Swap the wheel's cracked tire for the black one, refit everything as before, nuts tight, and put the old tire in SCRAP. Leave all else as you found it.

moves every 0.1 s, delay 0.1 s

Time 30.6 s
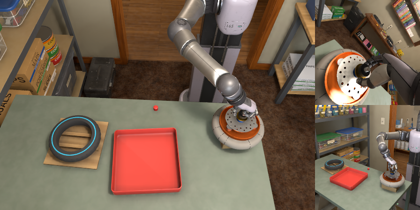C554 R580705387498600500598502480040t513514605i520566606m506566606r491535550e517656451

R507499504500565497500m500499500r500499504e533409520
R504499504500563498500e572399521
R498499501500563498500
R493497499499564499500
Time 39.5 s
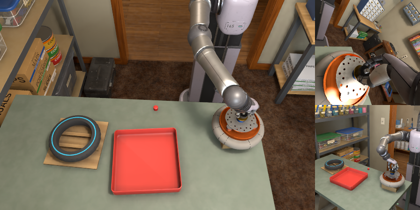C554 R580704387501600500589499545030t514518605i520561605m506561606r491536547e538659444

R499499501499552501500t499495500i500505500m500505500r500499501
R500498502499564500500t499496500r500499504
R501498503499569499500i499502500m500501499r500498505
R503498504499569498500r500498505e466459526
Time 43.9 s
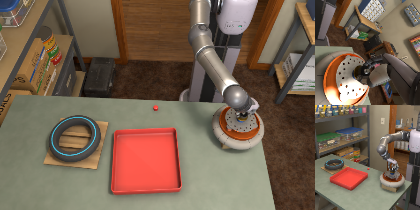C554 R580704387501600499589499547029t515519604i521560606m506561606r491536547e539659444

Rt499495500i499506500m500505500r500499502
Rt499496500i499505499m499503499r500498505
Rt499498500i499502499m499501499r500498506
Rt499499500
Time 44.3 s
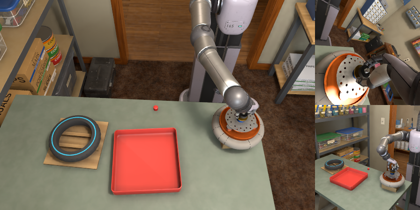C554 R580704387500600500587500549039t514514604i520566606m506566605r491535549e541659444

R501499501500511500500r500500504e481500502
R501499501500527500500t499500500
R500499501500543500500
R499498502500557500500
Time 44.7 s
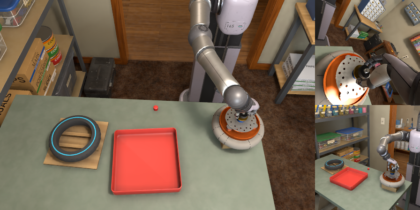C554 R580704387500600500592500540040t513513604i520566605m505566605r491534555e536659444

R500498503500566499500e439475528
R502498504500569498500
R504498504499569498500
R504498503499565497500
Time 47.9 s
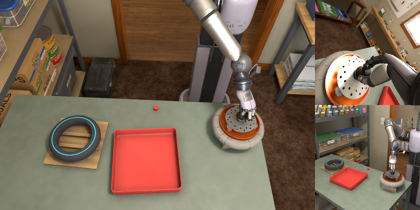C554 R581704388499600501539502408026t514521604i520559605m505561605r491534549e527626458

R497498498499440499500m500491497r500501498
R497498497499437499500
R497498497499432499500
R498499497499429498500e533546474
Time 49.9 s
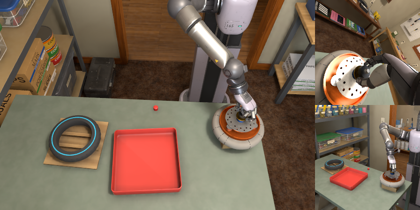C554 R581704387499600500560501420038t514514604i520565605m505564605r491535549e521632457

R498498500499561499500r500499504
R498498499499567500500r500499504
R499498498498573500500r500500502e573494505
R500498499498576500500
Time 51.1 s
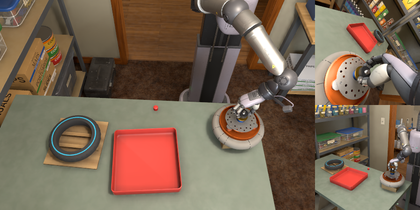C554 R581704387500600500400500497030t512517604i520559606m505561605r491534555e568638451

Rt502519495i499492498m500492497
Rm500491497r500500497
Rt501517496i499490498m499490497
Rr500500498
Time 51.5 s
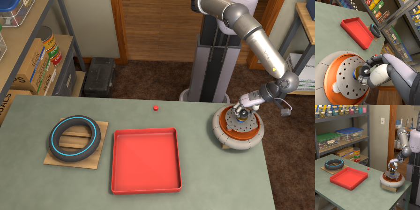C554 R581704387501600500400501506026t513520604i520559605m506560605r491534553e569641450

Rr500500498
R500498502500485501500m500490497r500500498
R500498502499463501500e484464512
R500498502499442500500r500501498
R500498502500430500500t500512497i499494498m500494498r500501498
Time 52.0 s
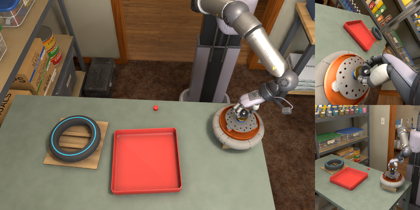C554 R581704387500600500400500493026t513520604i520558605m505559605r491534550e568637452

R500498502500425500500t500513497i499494499r500501498e458454521
R500498502500423500500t500516496i499493498m500493498r500501498
R500498503500422500500t500518495e443475514
R499499503500422500500t500519495i499492498m500492498r500501499
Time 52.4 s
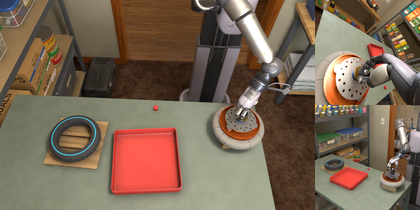C554 R581704387500600500433500426027t514519604i520557605m505559605r491535548e556622458

R499499502500427500500
R499499502499433500500m500492497e431516500
R499499501499439500500e429534494
R499499501499442500500
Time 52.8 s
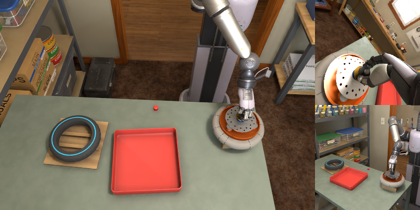C554 R581704387500600501507501400026t514520604i520558605m505560605r491536547e537620460

R498499500499444500500
R498499500499444499500
R498498499499443499500
R498499499499439499500
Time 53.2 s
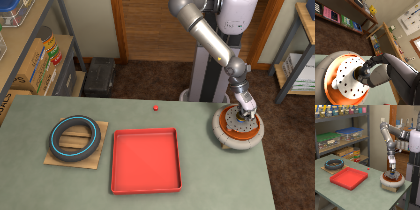C554 R581704388499600501564501423026t513520604i520558605m506560605r491536547e518636457

R498499499499434499500
R499499499499430499500e532545474
R500499499499429499500t498517495i498490497
R500499499500432499500t498514496i498491498m499492498
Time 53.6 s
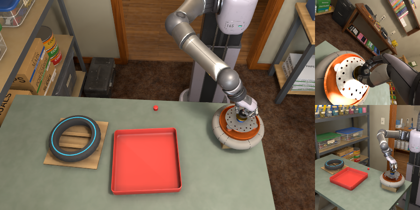C554 R580703387499600501598501480026t515521604i521559605m506560605r491536547e518653451

R500499500500448499500t499506499i499496499m500496499
R501499500500468499500t500499500i501500500m501500500
R500499500500498500500t500498500i500501500m500502500
R500499501500524501500t499497500i500502500m500503500
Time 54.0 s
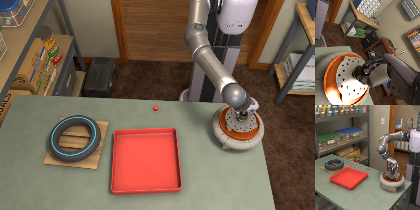C554 R580703387501600500592499540028t516520604i521560605m506561605r491536547e536659444

R500499502500546501500t499496500i500503500m500504500
R500499503500560500500t498495500i499504500m500504500r500499503e437481525
R501498503499568499500i499504500m500502500r500499504
R502498503499568499500i499502500r500499504
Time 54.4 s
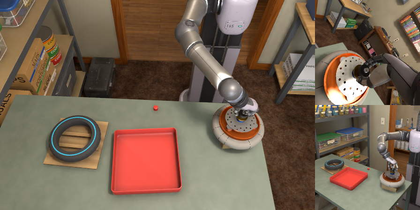C554 R580704387499600500600501505036t515516604i521564606m506565605r491536547e523656448

R503498503499566498500t499499500r500499505
R504499503500562498500i500499500r500499504
R504499503500559498500r500499504
R503499502500557498500e551431515
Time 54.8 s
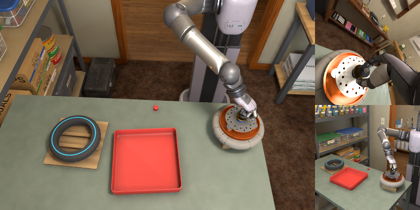C554 R580704387498600500578501437040t513513604i520566605m506566605r492534553e515641455

R501498501499557499500
R499498501499558499500e574450514
R498497500499564500500
R499497499499570499500
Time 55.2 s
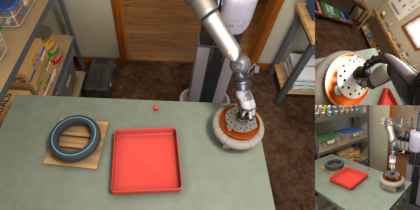C554 R581704388499600501528501404040t513513604i520565606m506566605r492534556e534621460

R500498498498574500500e568499500
R501499499498576500500
R502499500499577500500
R502500502500576500500t500504500i500495500m499495500e539539479
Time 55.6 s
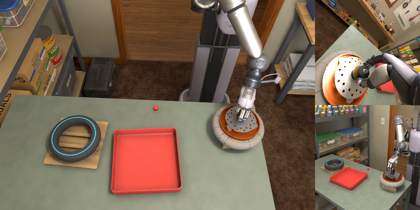C554 R580703387500600500453500412040t513513604i520565606m506566605r492534556e556618461

R503500502500576500500t500505500e527552473
R502500503500572500500i500494500m500494500
R501500503501555500500t500504500i500495500m500495500
R501499503501530500500t500501500m500499500
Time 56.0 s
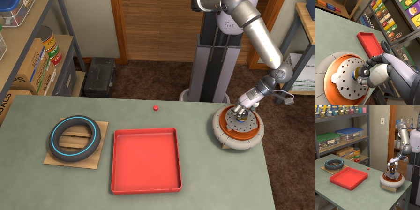C554 R581703387501600499403501476031t513517604i520560606m505561606r492534556e566632454

R500499503500492501500t501506499i499497499m500497498r500500499e496493502
R500499503500460501500t501514497i499493498m500493497r500500497
R500498503500438500500t502519495i498490497m500490496e471451519
R500498503500428500500
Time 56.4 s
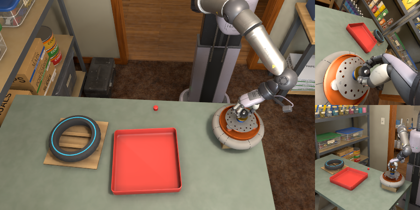C554 R581704387500600500401500486028t514518604i520558605m505560605r492534554e567635453

R500498502500425500500t500519495i499490498m500491498r500500498
R500498503500423500500r500500498
R500498503500423500500r500500498
R500498503500423500500t499520494r500500498e436491507
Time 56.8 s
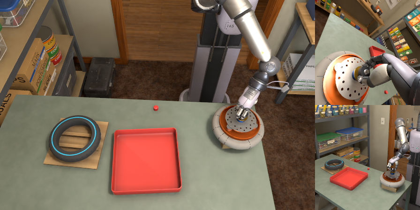C554 R581703387500600500440500420026t515519604i520557605m505558605r492534552e556621459

R500499503500428500500
R500499502499434500500i498490497m500491497r500501498
R500499502499439500500
R499499501499442499500
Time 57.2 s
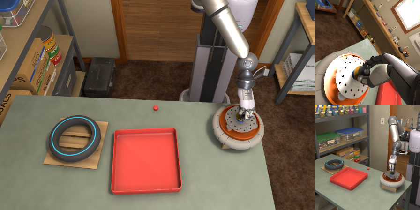C554 R581703387500600501514501401026t514520604i521558606m505560606r492534549e536620460

R498498500499443499500t500518495m500489496r500501498
R498498500499443499500
R498498500499442499500
R498498500499437500500e497559482
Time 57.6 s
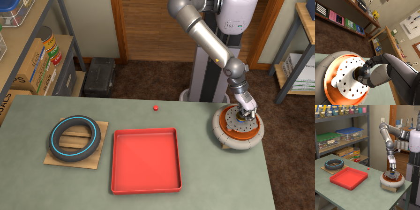C554 R581703388500600501569501428026t513520604i520558605m505559605r491535547e517637456

R498499500499431499500
R499499500499429499500
R499499499499430498500
R500499500500439499500t499511497i499493498m500494498
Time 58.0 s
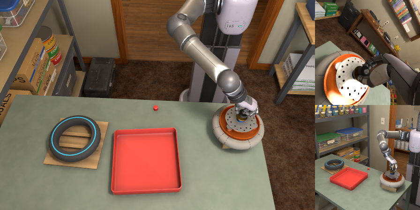C554 R581703387499600500599501490026t514520604i520558605m505559605r491536547e520654450

R500499500500457499500t499502500i500499500m500499500
R500499501500475500500t499498500i500501500m500501500
Rt499497500i500502500m500502500
Rt500496500i500503500m500503500
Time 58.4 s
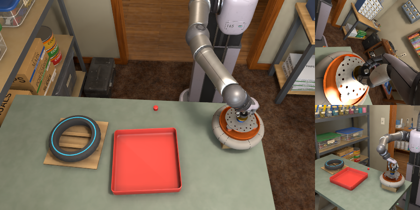C554 R580703387501600500591499542029t514519604i521560606m505561606r491536547e537659444

Rt500495500i500505500m500505500r500500501
Rt499496500i499504500r500499504
Rr500499505
Rm500500499r500499505
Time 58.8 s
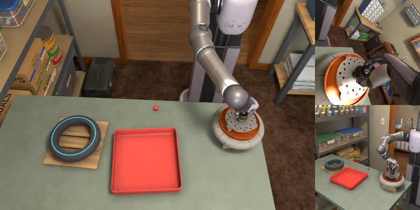C554 R580703387500600500589500546038t514514604i521565606m505566606r492535548e539659444

R501499500500507500500m500499500r500499505
R501499501500523500500
R500499501500541500500e444491515
R500498502500556500500
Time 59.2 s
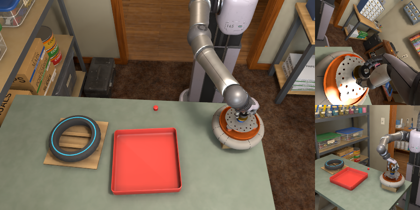C554 R580703387500600500592500540040t513513604i520566606m505565605r492534555e536658444

R500498503499564499500
R502498503499567499500
R503498503499567498500e473457525
R505498503500565498500
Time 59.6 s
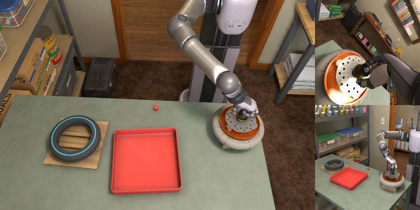C554 R579703387498600500597502477040t513513604i520566606m505565606r492534555e517651451

R506499504500563497500e533421520
R505499503500562498500e569410521
R500498502499562499500
R495497499499564500500
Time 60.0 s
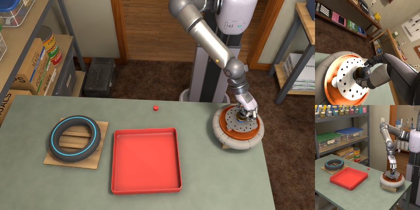C554 R582704388499600501560501420040t513513604i520566606m505565606r492534555e523630457

R494496498498568500500e610463526
R495496497498571500500e592487518
R498497498498572500500e562505505
R500498499498572500500t500505500i500494500m500494500e533519489
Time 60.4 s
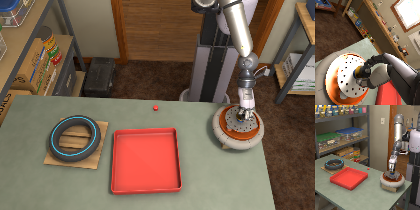C554 R581703388500600502494501400040t513513604i520566606m505565606r492534555e556614465

R502500500499572500500e514530476
R501499501499562500500i500494500m500494500e505532474
R500499501500542500500t500504500i500496500m500496500
R500499502500512500500t499500500i500499500m500498499e493509492
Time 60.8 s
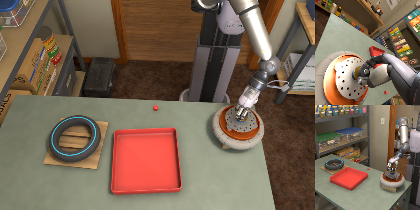C554 R581703387501600500426500432031t513517604i520560606m505560606r492534555e564621460

R500499503500478501500t500507499i500496499m500495498r500500499
R500499503500453500500t501514497i499493498m500492497r500500498
R499499503500438500500t502519495i499490497m500490496r500500497
R500499503500433500500
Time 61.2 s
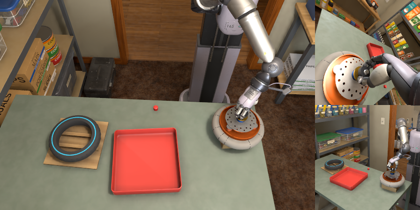C554 R581703387500600500430500429028t513518604i520558605m505559605r492534554e561621459

R500499503500430500500t500519495i499490498m499489497r500500498
R500499503499432500500m499490497r500500498e432505499
R500499503499435500500r500500498
R500499502499439499500
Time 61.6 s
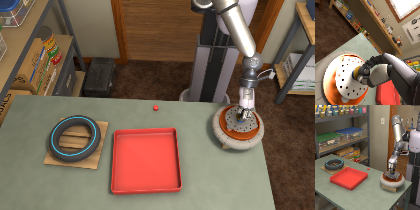C554 R581703387500600501495501400026t515520604i520558605m505559605r492534551e545617461

R500499502499441500500t499518495i498489497m500489496r500501498
R499499501499442500500
R498499501499441500500
R497499500499440499500i499490497r500501498
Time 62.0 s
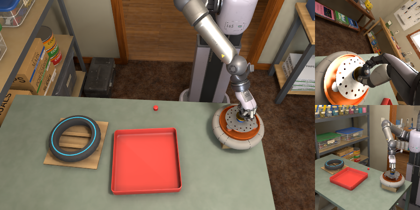C554 R581703388499600501557501418026t513520604i519558605m505559605r492534549e522631458

R497499499500436499500
R498499499500433499500
R499499500500431499500
R499498500500432498500
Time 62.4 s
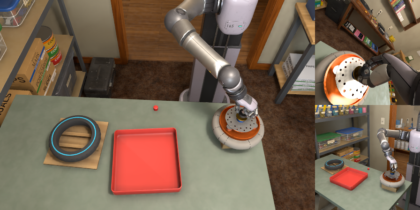C554 R581703387498600501596502471026t513520604i520558605m505559605r492535547e517650452

R500491500500449498500
R500482500500469498500
R500474500
R500470501
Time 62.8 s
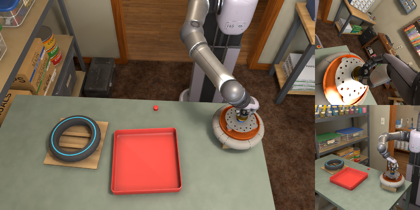C554 R580701387501600501595499530026t513520604i520558605m505559605r492535547e531656445

R500476501499499501500
Rt501516496i499491498m500490497r500501500
R501493501t501514496i499493498m500491497
Rt501516496i499492498m500490497
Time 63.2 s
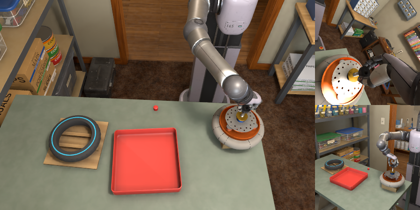C554 R580694387501600500594499534026t512519604i520558605m505559605r492536547e534653445

Rt501518495i499491498
Rt502520495m499489497
R500499501i499491498e499503500
R492500503500504500500e485503503
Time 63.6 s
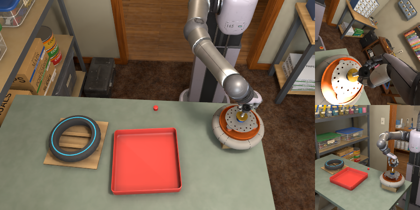C554 R580694387500600500594500534026t512519604i520557605m505559606r492536547e534653445

R480502506500508500500t501518495m500490496
R461509510500515500500t501516496i499492498
R445519514500521500500t501515496m500491497
R434529516500526500500i499493498m500492497
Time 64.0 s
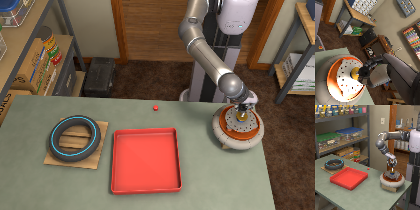C554 R575695388500600500596500527026t513519604i520557605m505559606r492536547e526653447

R429536518500528500500
R427540519500530500500t501516496m500491497e437514545
R427543519500530500500t502518495i499492498e444518548
R428544519500530500500t502520495i499491498m500490497
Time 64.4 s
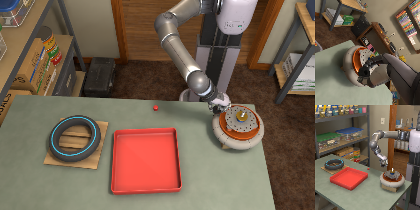C554 R553705393500600500600500498026t512519604i520557605m505558606r492536547e504656459

R428544518500530500500
R428545518500530500500
R429545518500530500500t502517495
R430546517500530500500t501515496i498492498m500491497
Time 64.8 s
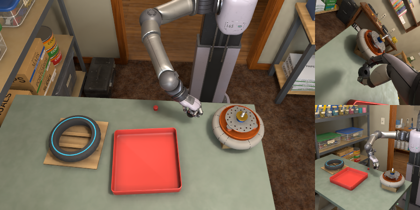C554 R530719398501600500594499466026t513519604i520557605m506559606r492536547e490661474

R433546517500529501500t501514496i498493498
R444541514500525501500m499492497
R457534511500519501500
R474526507500512500500t502519495i499492498m499491497
